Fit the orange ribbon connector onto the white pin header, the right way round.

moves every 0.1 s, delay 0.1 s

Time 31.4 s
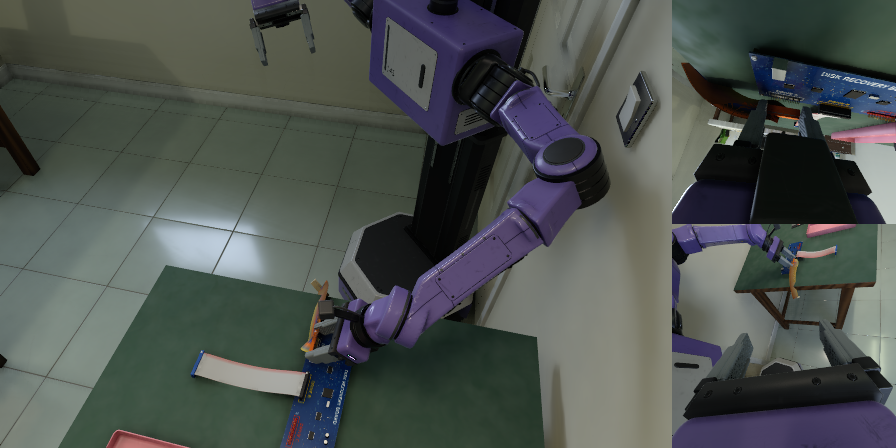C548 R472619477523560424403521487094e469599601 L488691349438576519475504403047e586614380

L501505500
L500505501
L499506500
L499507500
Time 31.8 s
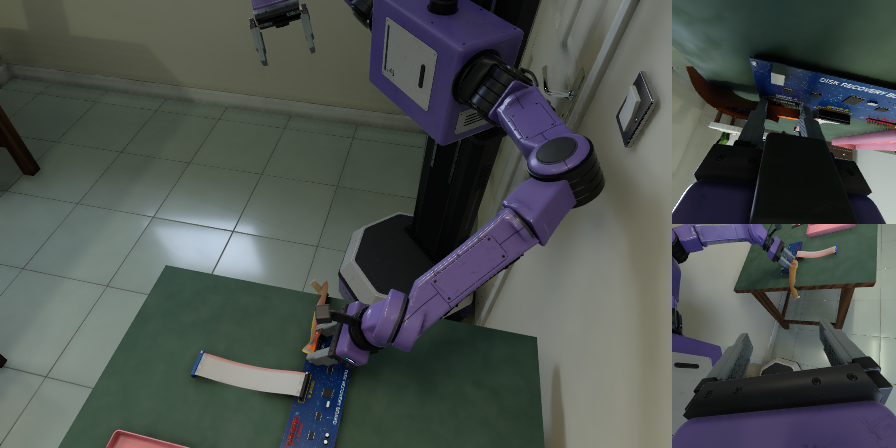C548 R472619477523560424403521487094e469599601 L489693349441578521474506404047e584614380

L499508501
L498509501
L498509501e500507499
L499508501e501507499
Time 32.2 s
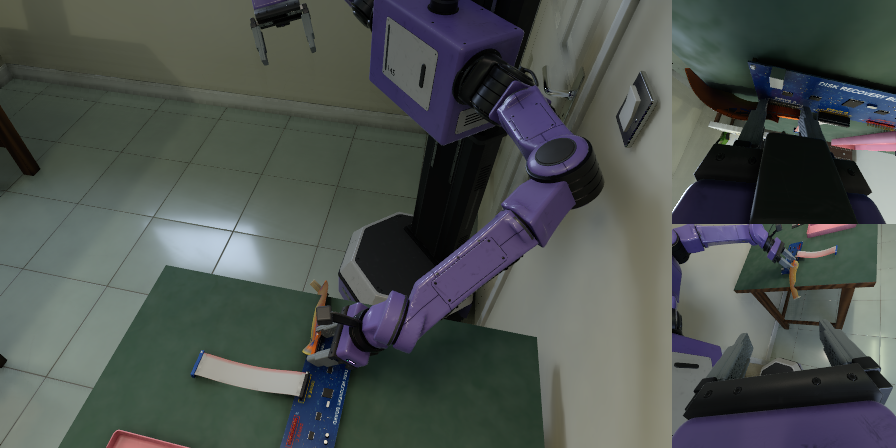C548 R473619477523560424403520486094e469599601 L489693349440577521474506404047e584615380

L499504500
L500501500
L500500500
hold
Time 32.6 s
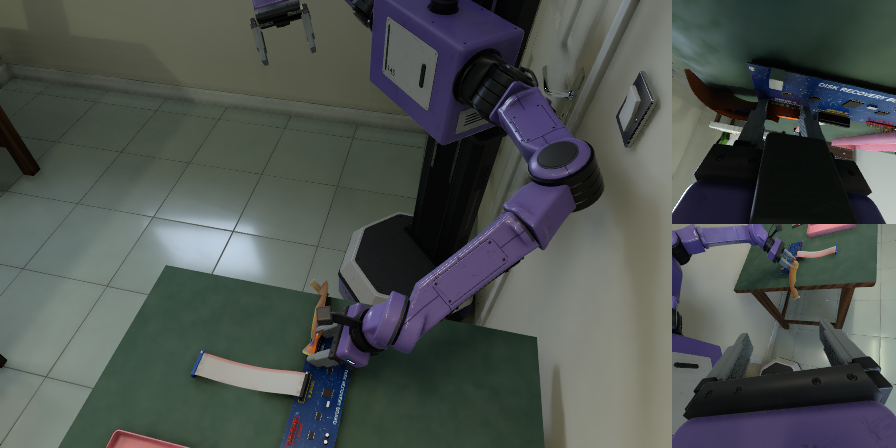C548 R472619477523560424403521487094e469599601 L489693349441578521474506404047e584616380

hold
hold
L500500501500500500510
hold
hold
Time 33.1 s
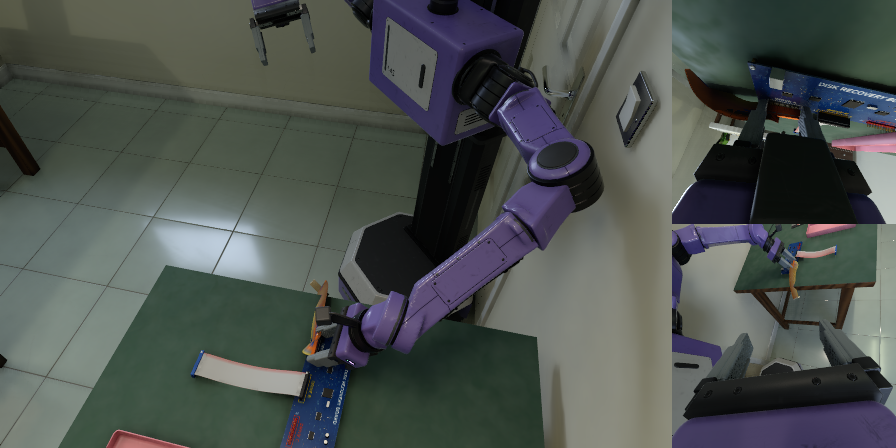C548 R472619477523560424403521487094e469599601 L489693349441578521474506404057e584615380

L500500500
L500498500
L500489500
L500481500499500498500
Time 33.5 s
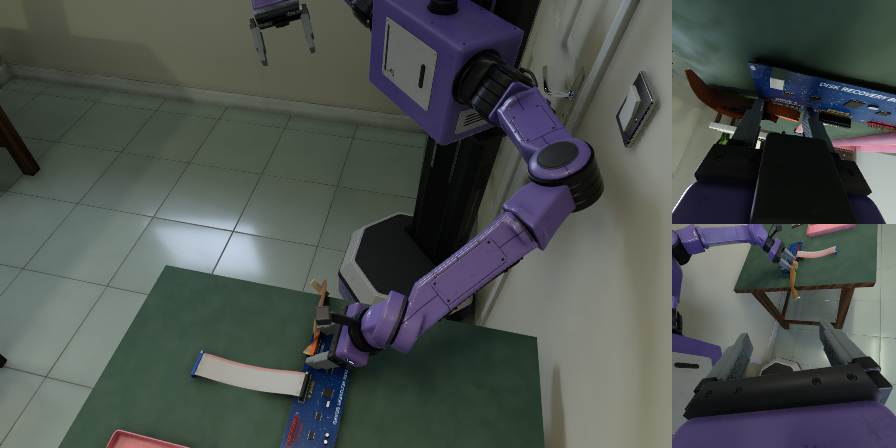C548 R472619477523560424403521487094e469599601 L489693349441578521474506404057e585615380

L501482500496500488500
L502488500492499477481
L502496500489499467500
L502501499486499461500
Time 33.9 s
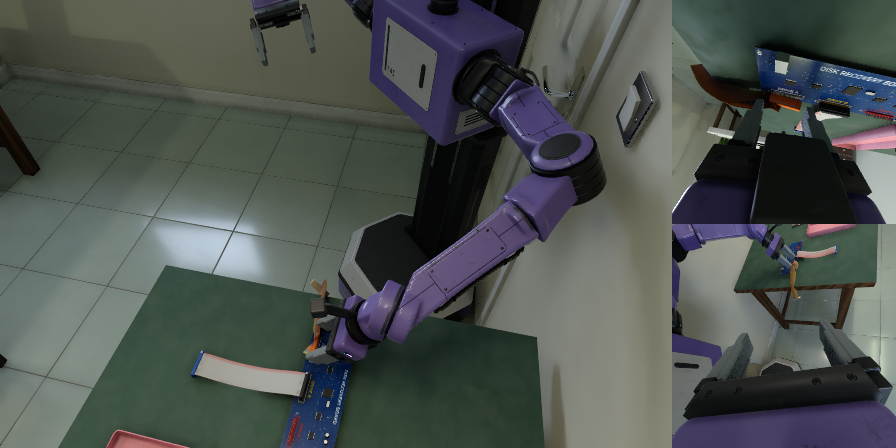C548 R472619477523560424403520486094e469599601 L489689349448583519474506404042e583611381

L503503498485499459500
L503504498485499461500
L502503499489499471500
hold
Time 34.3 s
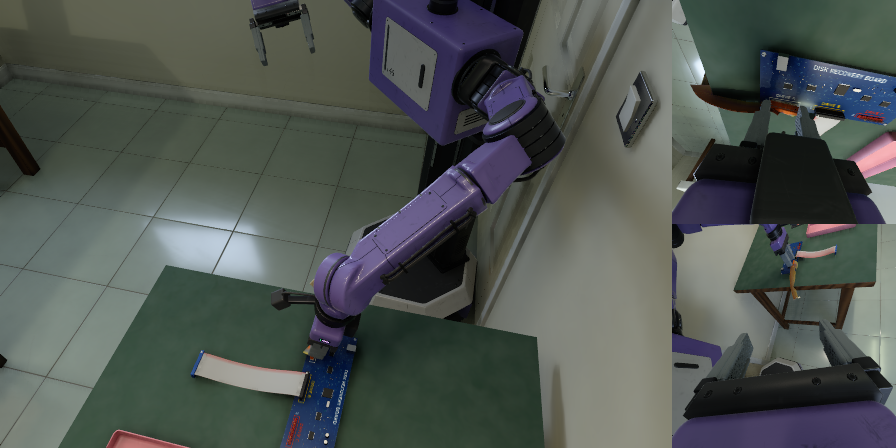C548 R472619477523560424403521487094e469599601 L490690349489599504477502403038e558600388

L501500500497499492500
L501500500
hold
hold
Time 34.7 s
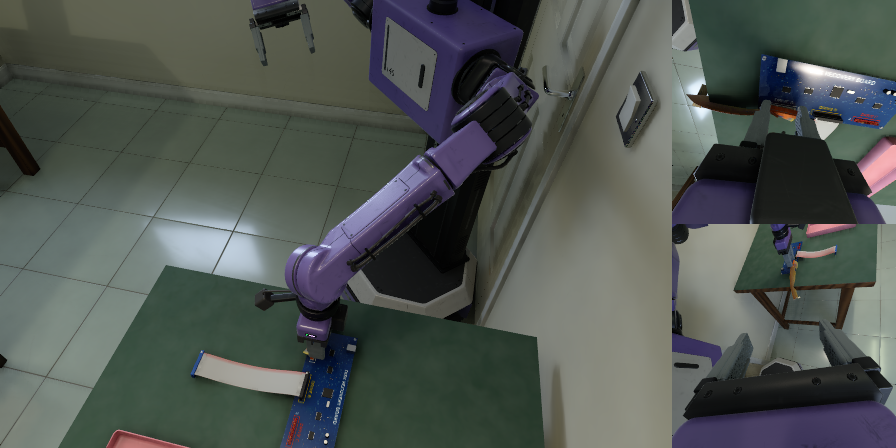C548 R472619477523560424403521487094e469599601 L490690349500600500478500402038e554599390

L499502501
L500504501
L500506501
L500507500
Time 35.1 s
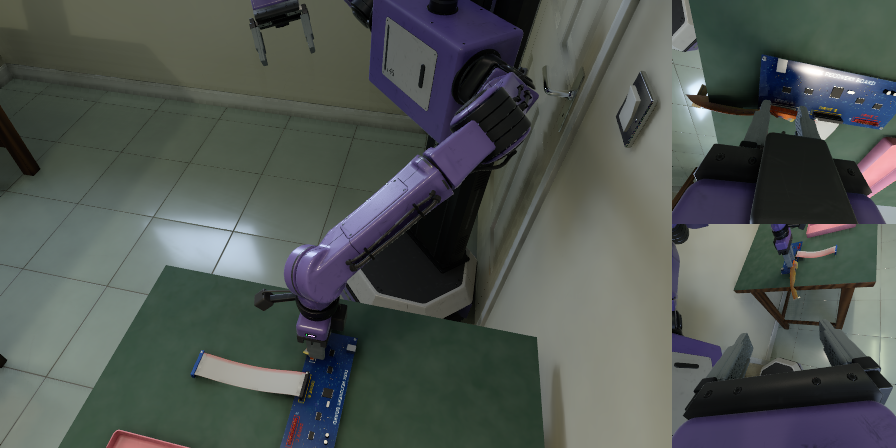C548 R472619477523560424403521487094e469599601 L490690349500600500478500402038e554600390

L500508500
L500509500
R500500500 L500511500
L500514500
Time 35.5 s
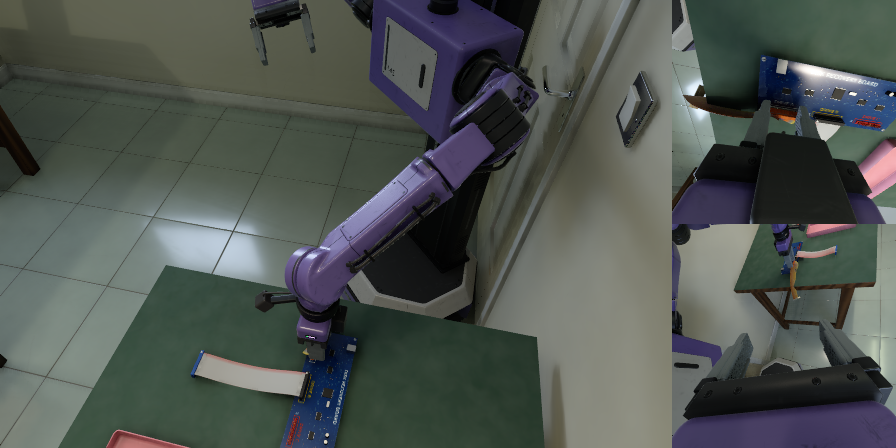C548 R472619477523560424403520486094e469599601 L490691349500600499478499402038e554601390

L500517500e494506500
L500518500
L500517500
hold
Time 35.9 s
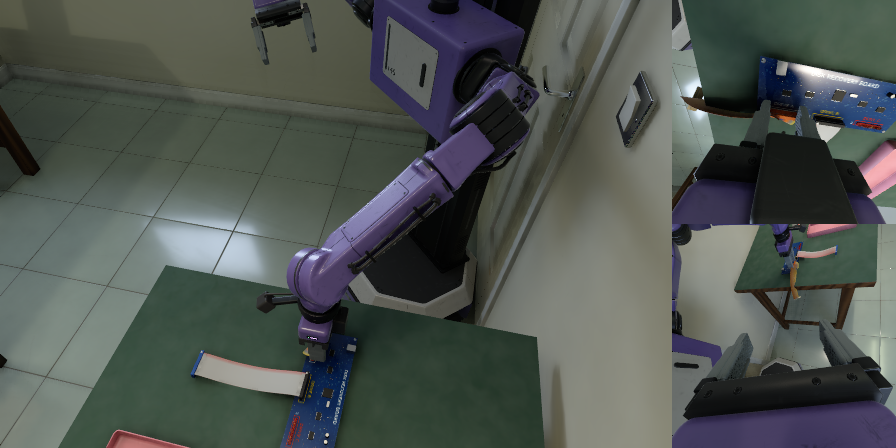C548 R473619478523560423403520486094e469599601 L490692349499600500478499402038e553601390

hold
hold
L500507500
L500500500500500499519
L500497500
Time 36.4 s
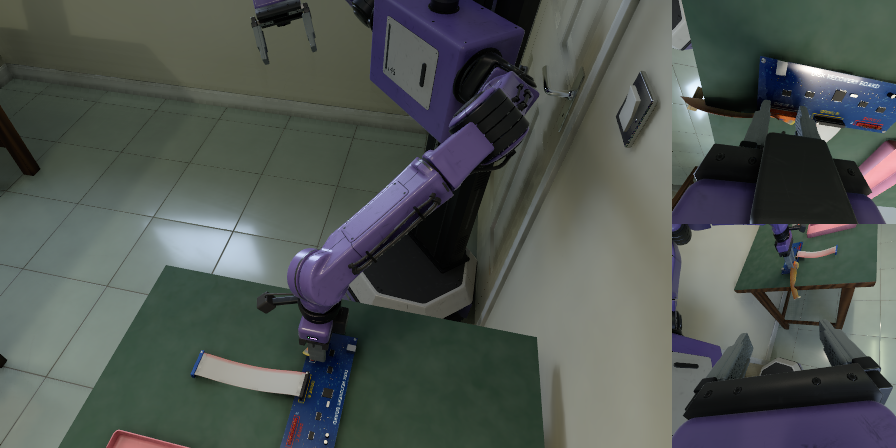C548 R473619477523560424403520487094e469599601 L490692349499600500478500402043e553601390

L500496500500500499500
L501495500
L501498501
L501504500
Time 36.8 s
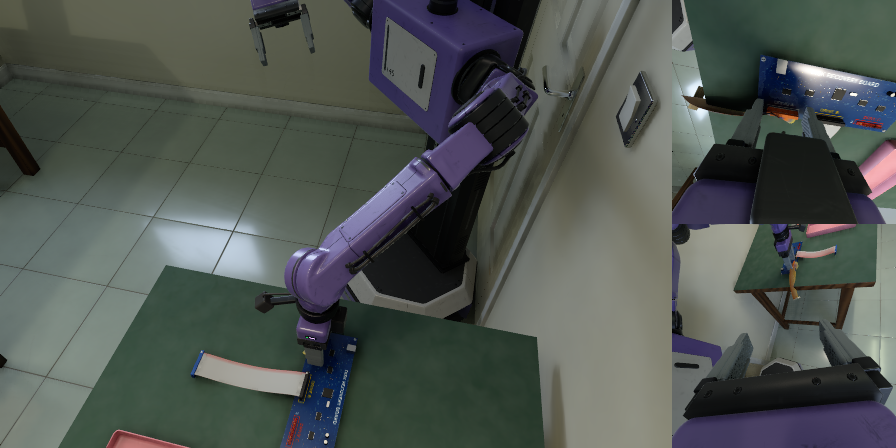C548 R472619477523560424403521487094e469599601 L490692349500600500478500402057e553600390

L500510499500500500497
L500510499
L500506500500500500497
L500502500
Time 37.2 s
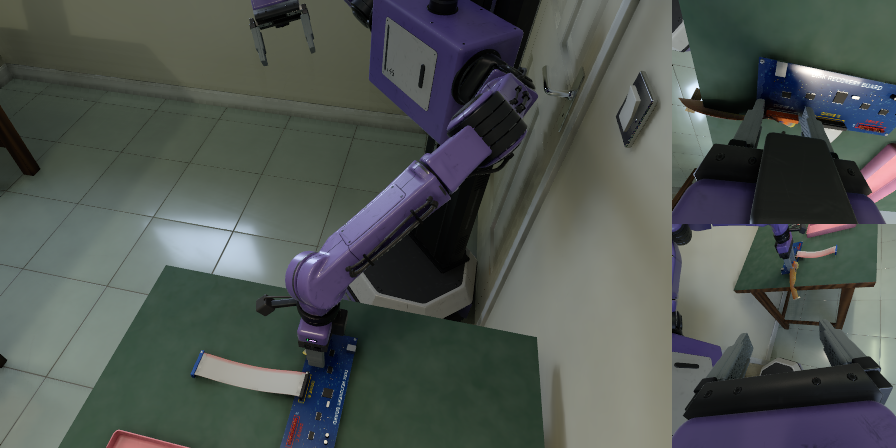C548 R472619477523560424403521486094e469599601 L490694349500600500478500402051e553601390

L500500500500500500497
hold
L500500500500500500497
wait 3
L500499500
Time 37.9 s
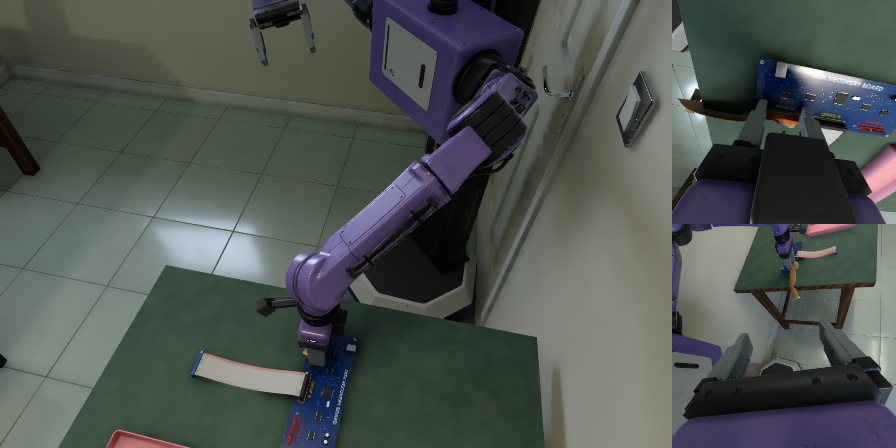C548 R472619477523560424403521487094e469599601 L491694349500600500478500402047e553601390

hold
hold
hold
L500499500500500500513
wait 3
L500499500
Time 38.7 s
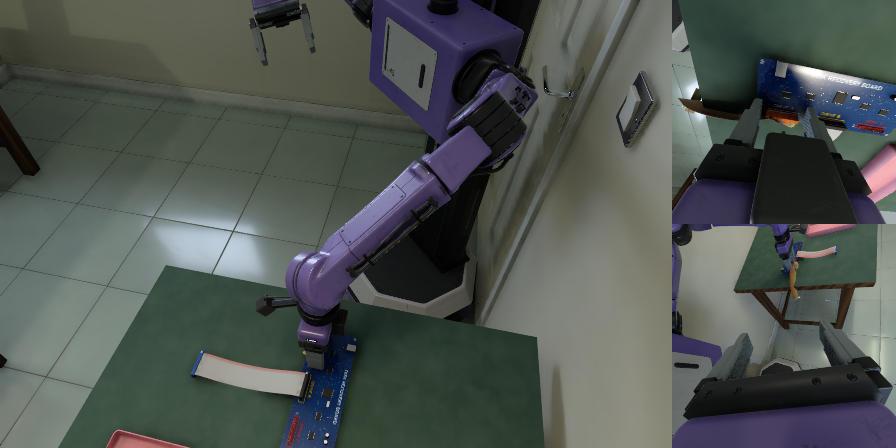C548 R472619477523560424403521487094e469599601 L490694349500600500478500402060e553601390

L500493500
L500485500499500501512
L502474502494500505500
L504465504488500510508
L507458507482501515500e545452511
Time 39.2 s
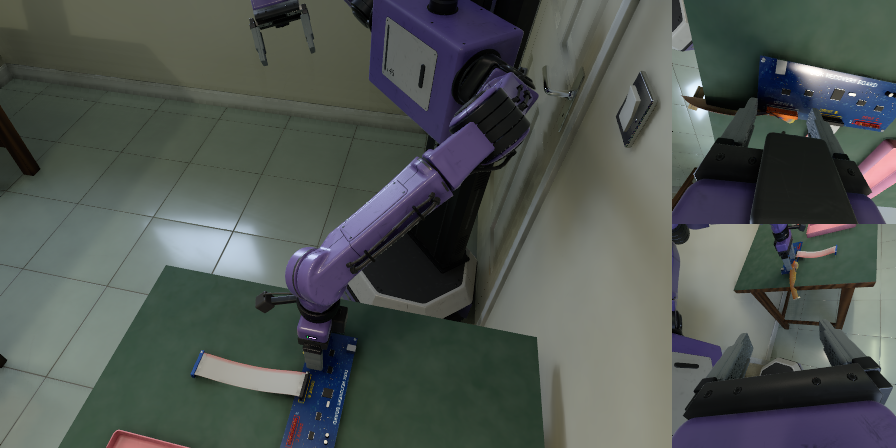C548 R472619477523560424403521486094e469599601 L491690348498600497478497402081e557596390

L508454509479501519504e550449517
L507458509480501519500
L506465509483500516500
L504478506489500511500
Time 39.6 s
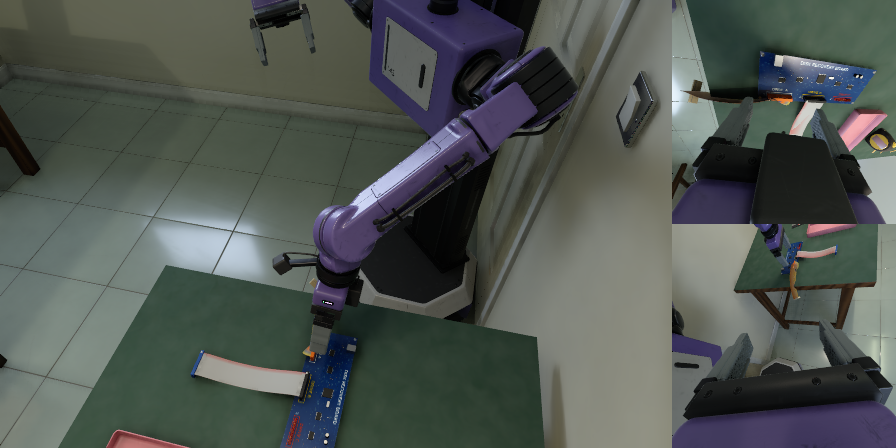C548 R472619477524560424403521486094e469599601 L493676351480595476480472406085e571582395

L502488503
hold
hold
hold
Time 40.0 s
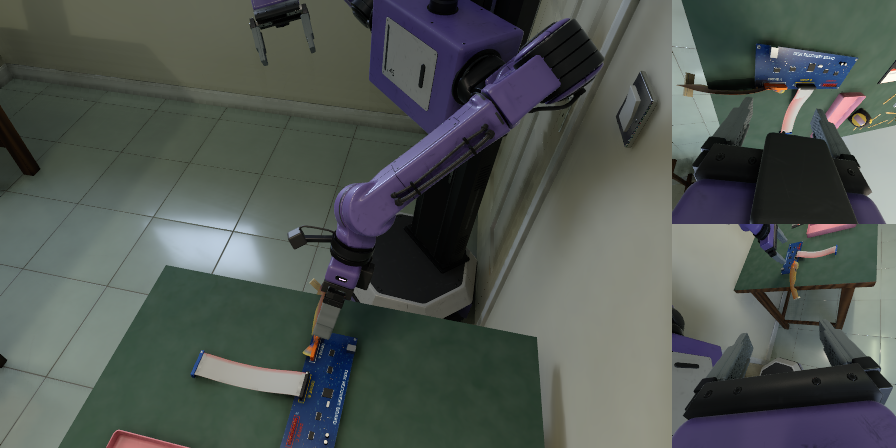C548 R472619477523560424403521486094e469599601 L493672352473591470483464408085e574578398

hold
hold
hold
hold
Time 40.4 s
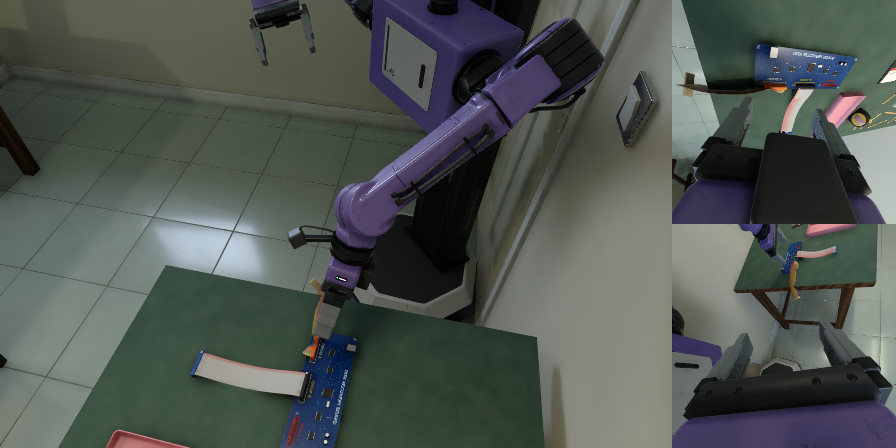C548 R472619477523560424403521486094e469599601 L493672352473591470483464408085e574579398

hold
hold
hold
hold
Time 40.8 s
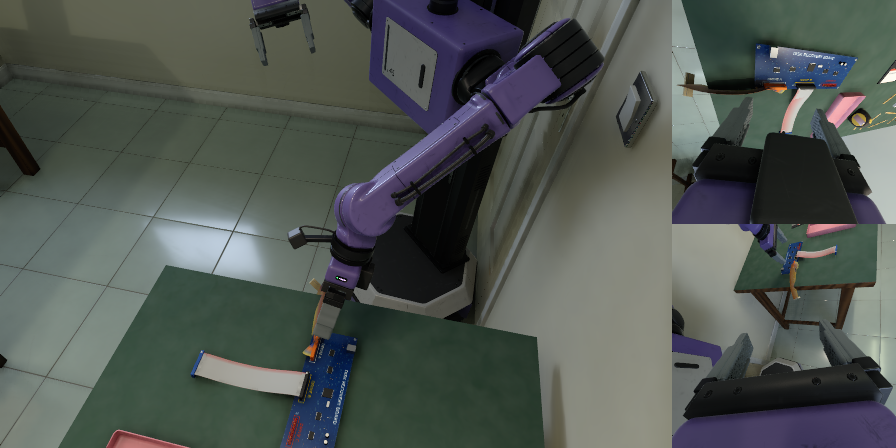C548 R472619477523560424403521486094e469599601 L493672352473591470483464408085e574579398

done
